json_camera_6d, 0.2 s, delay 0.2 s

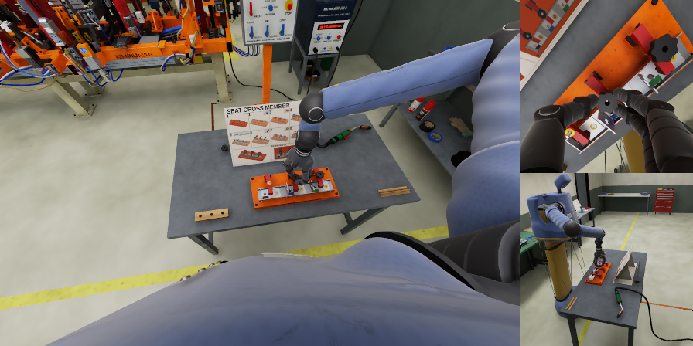R 163 12 854, 0 52 85, 76 55 -34, 24, tips 0 -25 177, 15 20 178, -15 24 178. Base. Head -8 58. Camera 840, 0 -52 -85
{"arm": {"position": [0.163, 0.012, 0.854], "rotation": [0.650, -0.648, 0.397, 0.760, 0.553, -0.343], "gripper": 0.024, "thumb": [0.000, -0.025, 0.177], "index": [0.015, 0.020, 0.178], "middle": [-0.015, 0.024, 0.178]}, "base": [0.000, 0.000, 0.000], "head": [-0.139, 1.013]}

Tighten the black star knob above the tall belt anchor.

{"arm": {"position": [0.163, 0.014, 0.852], "rotation": [0.997, -0.067, 0.038, 0.077, 0.848, -0.524], "gripper": 0.010, "thumb": [0.000, -0.003, 0.168], "index": [0.015, 0.006, 0.173], "middle": [-0.015, 0.007, 0.172]}, "base": [0.000, 0.000, 0.000], "head": [-0.138, 1.013]}
